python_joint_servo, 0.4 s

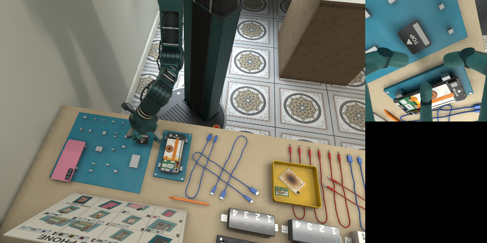R joints -41 9 110 -34 -97 -130, 395 199 57, -1 0 -100, -94 33 1, 52, tips 0 -35 140, 30 17 140, -29 17 140. Torso joints 650. Base. Camera 546 582 860, -31 -37 -88, -75 67 -1
arm.servo_j([-0.724, 0.164, 1.923, -0.594, -1.688, -2.270])
arm.gripper.move(0.052)
arm.move_thumb(0.000, -0.035, 0.140)
arm.move_index(0.030, 0.017, 0.140)
arm.move_middle(-0.029, 0.017, 0.140)
torso.move(0.650)
base.move(0.000, 0.000, 0.000)

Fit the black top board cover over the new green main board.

arm.servo_j([-0.634, 0.162, 1.829, -0.555, -1.553, -2.293])
arm.gripper.move(0.053)
arm.move_index(0.030, 0.017, 0.139)
arm.move_middle(-0.030, 0.017, 0.139)
